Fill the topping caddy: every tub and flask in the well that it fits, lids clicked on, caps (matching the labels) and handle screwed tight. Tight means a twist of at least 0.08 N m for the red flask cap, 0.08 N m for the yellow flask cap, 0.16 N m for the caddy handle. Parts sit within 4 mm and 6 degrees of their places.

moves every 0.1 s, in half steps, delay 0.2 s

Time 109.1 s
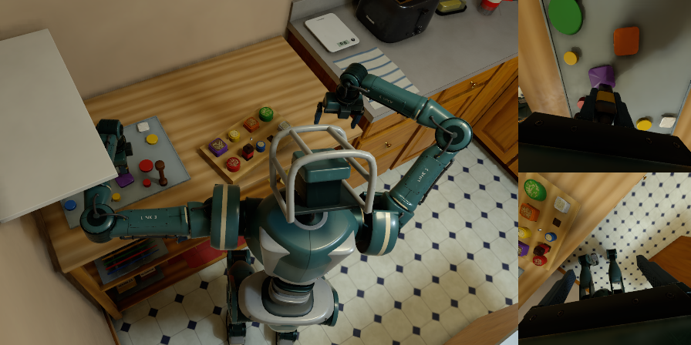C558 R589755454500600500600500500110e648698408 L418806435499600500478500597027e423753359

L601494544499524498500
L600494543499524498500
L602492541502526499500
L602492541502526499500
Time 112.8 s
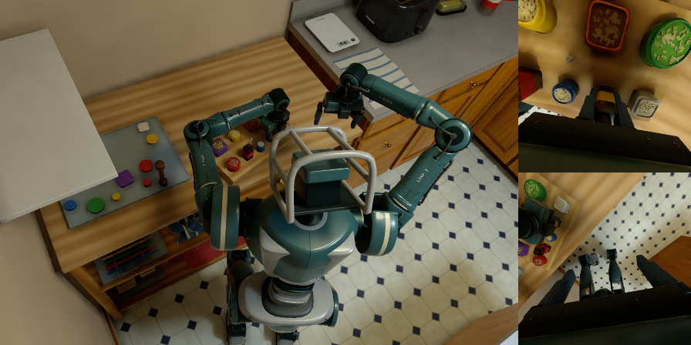C558 R589755454500600500600500500110e648699408 L545815482500600500572500569027e480767444

hold
L500500500500500500510
L500500500500500500508
hold
hold
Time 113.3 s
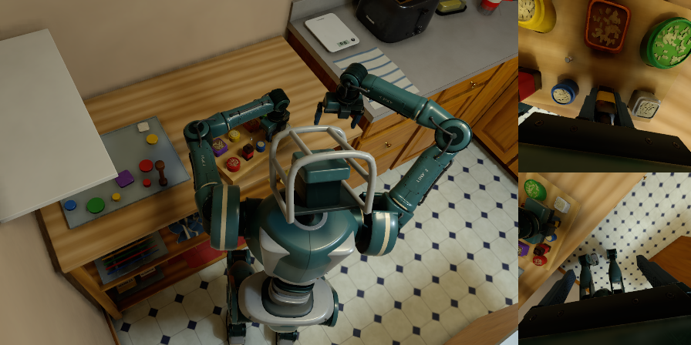C558 R589755454500600500600500500110e648699408 L545816482500600500572500569029e480767444

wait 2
L500472500
L500440500
L497416499
L489410495e493452500
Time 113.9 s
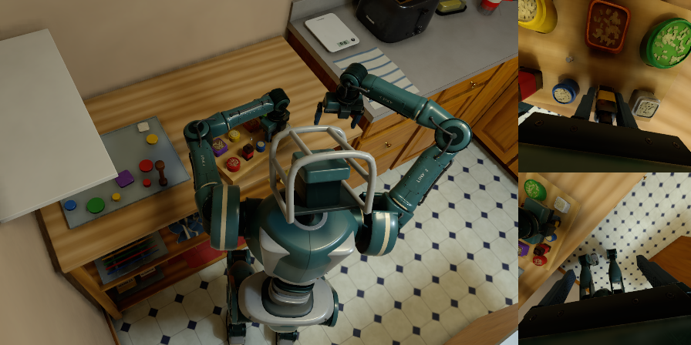C558 R589755454500600500600500500110e648699408 L545815482500600500572500569035e480766444

Re500496500 L458428485e462448490
L426456474498502501500e430458476
L407484467
L403504465500502500509
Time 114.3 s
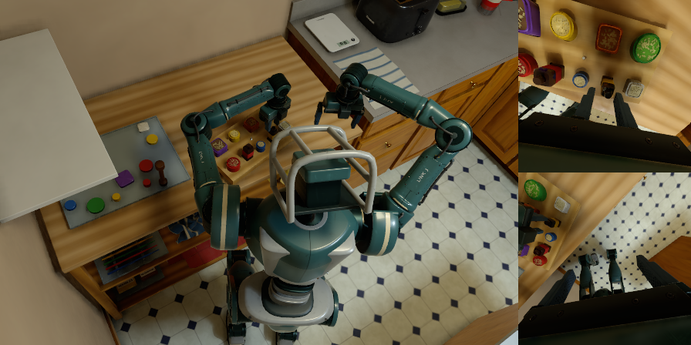C558 R589755454500600500600500500110e648699408 L541796481500600501572500569035e477756444

L403520465
L404530467498502501512
L405534468498502501500
L405532468498502501507e423510432
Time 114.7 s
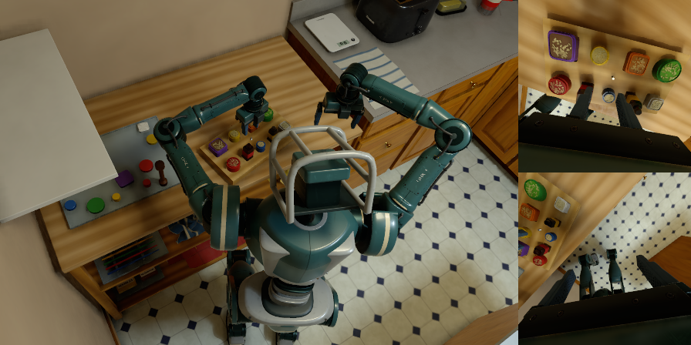C558 R589755454500600500600500500110e648699407 L520795473500600501573499568044e457756434

L404526467500502500500
L403518465500502500508
L403510465498502501500
L402504468499502503506
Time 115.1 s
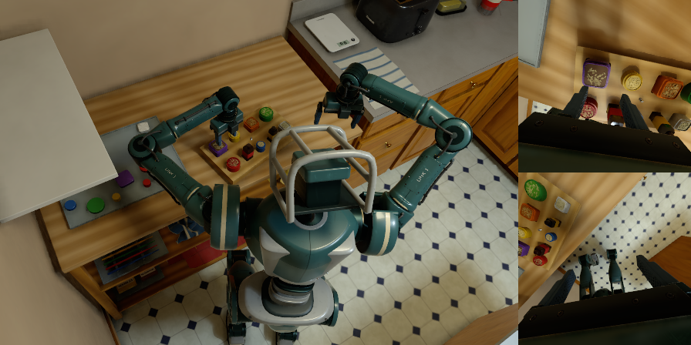C558 R589755454500600500600500500110e648698408 L499802466500600500574500567058e441759420

L404504467
L401504466500502500500
L400504465
L401504466498502501500
